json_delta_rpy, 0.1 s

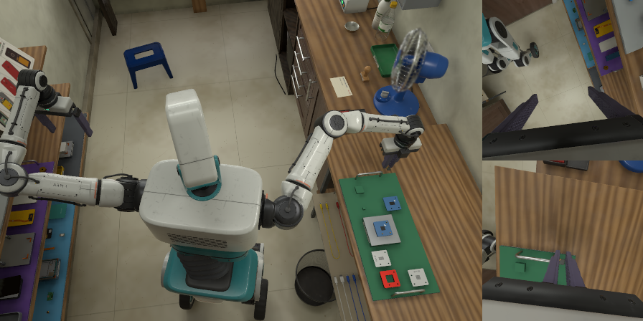R 415 -636 882, 0 0 -100, 25 -97 0, 14. L 286 540 1099, 0 0 -100, 0 100 0, 128. Base. Camera -359 -191 2139, 50 9 -86, 14 -99 -3

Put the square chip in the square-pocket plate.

{"right": {"position": {"x": -2.0, "y": 0.3, "z": 4.7}, "rotation": {"roll": 0.2, "pitch": 0.1, "yaw": -1.0}, "grip": 0.10}}
